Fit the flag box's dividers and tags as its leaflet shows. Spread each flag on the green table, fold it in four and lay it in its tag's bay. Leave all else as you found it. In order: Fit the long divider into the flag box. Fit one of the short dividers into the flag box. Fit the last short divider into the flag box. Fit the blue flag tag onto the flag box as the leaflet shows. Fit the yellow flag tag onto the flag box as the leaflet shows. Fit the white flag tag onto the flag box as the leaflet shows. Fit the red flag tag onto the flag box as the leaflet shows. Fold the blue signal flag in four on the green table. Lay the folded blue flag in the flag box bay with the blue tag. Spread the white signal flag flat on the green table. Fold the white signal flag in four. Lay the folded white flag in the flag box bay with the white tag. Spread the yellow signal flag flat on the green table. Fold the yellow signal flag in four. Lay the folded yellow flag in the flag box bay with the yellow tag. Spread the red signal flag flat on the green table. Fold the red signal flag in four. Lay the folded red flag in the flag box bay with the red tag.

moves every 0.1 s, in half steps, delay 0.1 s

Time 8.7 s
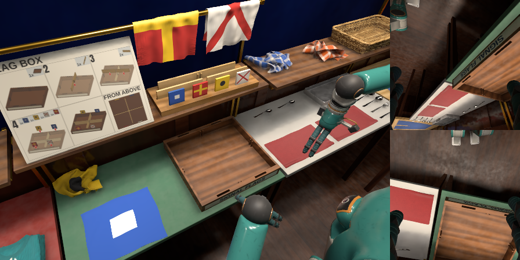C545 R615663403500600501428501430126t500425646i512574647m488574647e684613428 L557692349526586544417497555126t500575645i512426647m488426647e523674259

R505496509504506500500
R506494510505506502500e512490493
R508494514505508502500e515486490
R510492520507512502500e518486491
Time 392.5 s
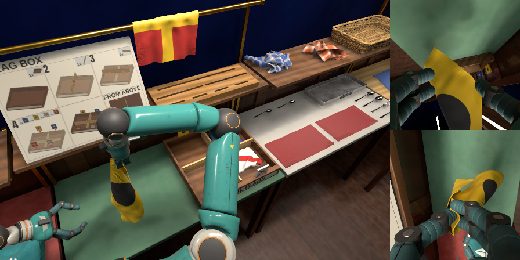C545 R445653371481593532546537419000t500495646i512502647m488507647e523621376 L404708346564556553452474584049t500534645i512467647m488467647e331660250

hold
hold
hold
hold
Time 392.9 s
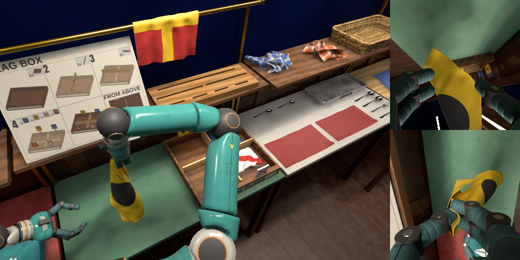C545 R445653371481593532546537419000t500495646i512502647m488507647e523621376 L404708346564556553452474584049t500534645i512467647m488467647e331660250

hold
hold
hold
hold
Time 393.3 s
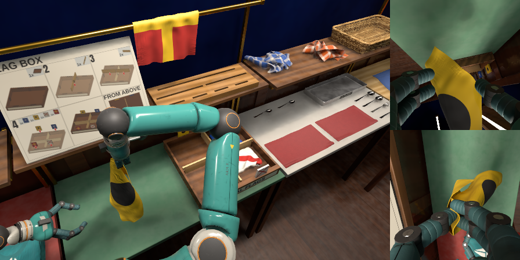C545 R445653371481593532546537419000t500495646i512502647m488507647e523621376 L404708346564556553452474584049t500534645i512467647m488467647e331660250

hold
hold
hold
hold
R502500499498506501500
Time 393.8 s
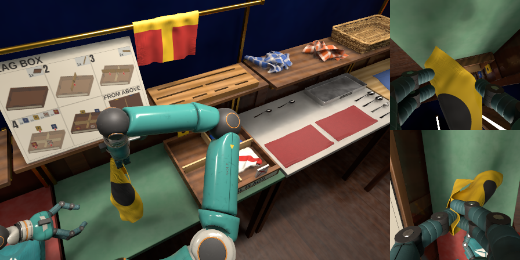C545 R445653371481593532546537419000t500495646i512502647m488507647e523621376 L404708346564556553452474584049t500534645i512467647m488467647e331660250

R502500499496514501500
R499500498493520503500
R499500498491524504500
R500498500491526504500t500511495
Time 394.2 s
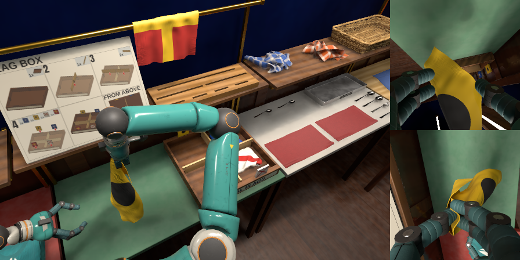C545 R445653370483594531536535413000t500495646i512502647m488507647e522620376 L404708346564556553452474584049t500534645i512467647m488467647e331660250

R500498500491528504500e494490496
R500500500491528504500
R500500500491528504500
R500502500491530504500
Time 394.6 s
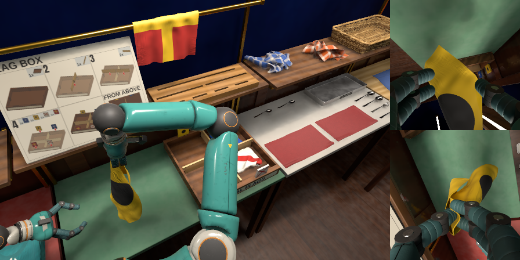C545 R445653370487595528516529406000t500495646i512502647m488507647e521619376 L404707346564555553452474584049t500534645i512467647m488467647e332660250

R499500498491530504500
R501498497491528504500
R502498499491528505500
R500500500491528505500
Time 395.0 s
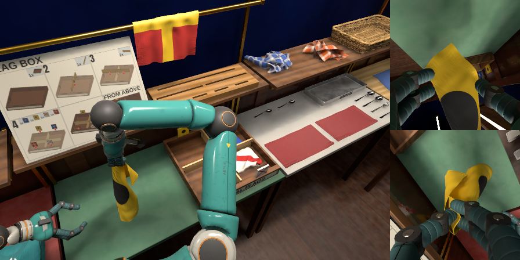C545 R446653370490597524494523403000t500495646i512502647m488507647e521619375 L404708346564555553452474584049t500534645i512467647m488467647e332660250

R500500500489528504500
R500500500489528504500
R500500500491528504500
R502500499493528503500e501492497
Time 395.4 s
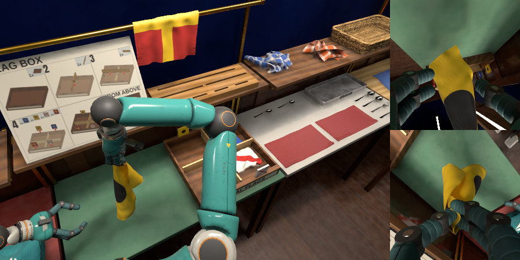C545 R446653370490598518473515405000t500495646i512502647m488507647e521619376 L404708346564556553452474584049t500534645i512467647m488467647e332660250

R502500499492528501500
R500498500492530501500
R499500498494530500500
R499500498494530500500
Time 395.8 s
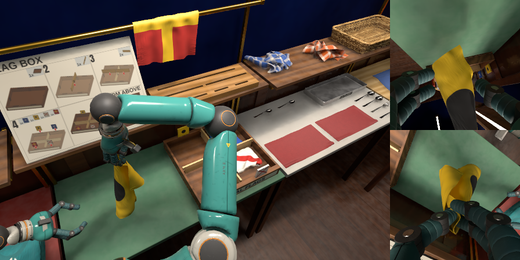C545 R446653370493599515453510413000t500495646i512502647m488507647e520617375 L404708346564556553452474584049t500534645i512467647m488467647e332660250

R500500500493528498500
R500500500493528498500
R499500498493530498500
R502500499494530500500
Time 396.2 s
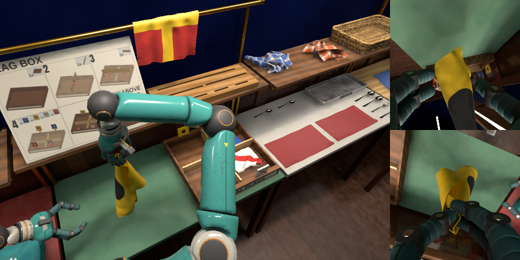C545 R446653369496599511435506424000t500495646i512502647m488507647e518617375 L404708346564556553452474584049t500534645i512467647m488467647e332660250

R502500499494528500500e501492497
R500500500493530498500
R499498498493530498500
R500502500491528499500
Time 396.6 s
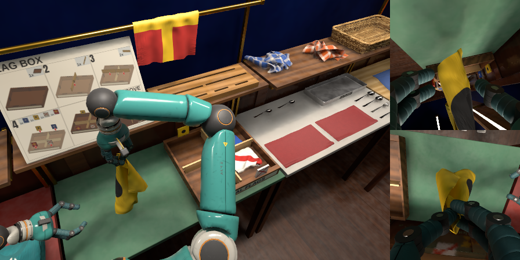C545 R446653369499600507419503441000t500495646i512502647m488507647e518616374 L404707346564555553452474584049t500534645i512467647m488467647e332660250

R500500500494528500500
R502500499494528500500
R502498499494524500500
R500498500496520500500
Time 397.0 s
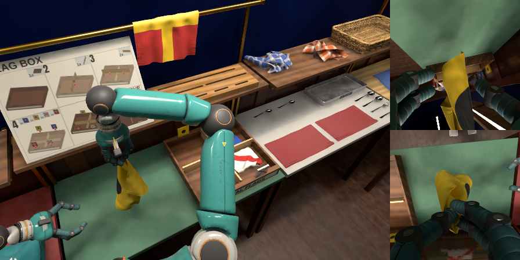C545 R446653369500600502409501459000t500495646i512502647m488507647e518616374 L404708346564555553452474584049t500534645i512467647m488467647e332660250

R500500500497514499500
hold
R500500500500502500500
hold
